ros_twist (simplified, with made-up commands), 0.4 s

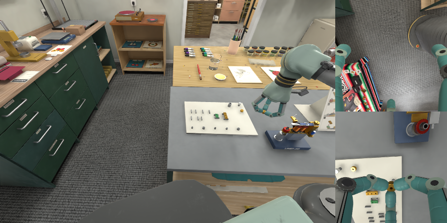R 382 -552 127, 0 0 -100, -59 81 0, 11, tips 0 -14 132, 12 7 132, -12 6 132. L 336 443 398, 0 0 -100, 0 -100 0, 142, tips 0 82 147, 71 -41 147, -71 -41 147. Base. Head -18 45. Camera 101 -26 565, 67 -22 -71, -31 -95 0

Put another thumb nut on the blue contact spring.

right_twist: {linear: {x: -0.122, y: -0.110, z: 0.068}, angular: {x: 0.01, y: 0.01, z: 1.22}}
right_gripper: {position: 0.000}
right_thumb: {thumb_x: 0.000, thumb_y: 0.000, thumb_z: 0.000}
right_index: {index_x: 0.000, index_y: 0.000, index_z: 0.000}
right_middle: {middle_x: 0.000, middle_y: 0.000, middle_z: 0.000}
left_twist: {linear: {x: -0.001, y: 0.000, z: 0.000}, angular: {x: 0.00, y: 0.00, z: 0.00}}
left_gripper: {position: 0.142}
left_thumb: {thumb_x: 0.000, thumb_y: 0.000, thumb_z: 0.000}
left_index: {index_x: 0.000, index_y: 0.000, index_z: 0.000}
left_middle: {middle_x: 0.000, middle_y: 0.000, middle_z: 0.000}
cmd_vel: {linear: {x: 0.000, y: 0.000}, angular: {z: 0.000}}
head: {pan: 0.00, tilt: 0.00}
